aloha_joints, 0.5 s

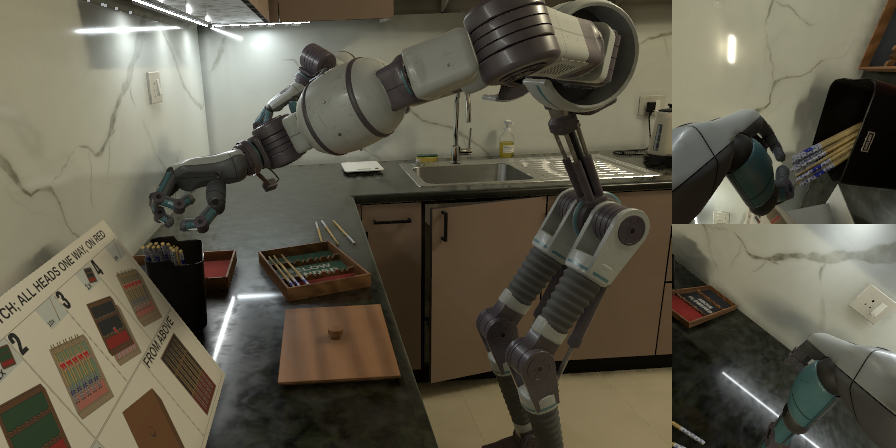R joints 74 65 -40 121 -124 82 -135, 676 -331 1067, 0 0 -100, 100 0 0, 119, tips 21 -14 152, 30 130 154, 6 130 154. L joints 123 48 -119 92 15 -60 59, 933 402 1024, 40 64 -65, -91 24 -32, 0, tips 24 -43 133, 27 -73 136, 9 -54 93. Torso joints 470. Base. Camera 814 1361 1284, -16 -95 -28, -98 18 -4
[2.144, 0.839, -2.071, 1.604, 0.266, -1.043, 1.023, 0.00, 0.024, -0.043, 0.133, 0.027, -0.073, 0.136, 0.009, -0.054, 0.093, 1.289, 1.142, -0.697, 2.110, -2.163, 1.435, -2.364, 1.00, 0.021, -0.014, 0.152, 0.030, 0.130, 0.154, 0.006, 0.130, 0.154, 0.470, 0.000, 0.000, 0.000]

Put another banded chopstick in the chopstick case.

[1.992, 0.964, -2.037, 1.679, -0.339, -0.914, 1.364, 0.00, 0.024, -0.043, 0.133, 0.027, -0.074, 0.136, 0.009, -0.054, 0.093, 1.287, 1.142, -0.698, 2.109, -2.165, 1.434, -2.364, 1.00, 0.021, -0.014, 0.152, 0.030, 0.130, 0.154, 0.006, 0.130, 0.155, 0.471, 0.000, 0.000, 0.000]
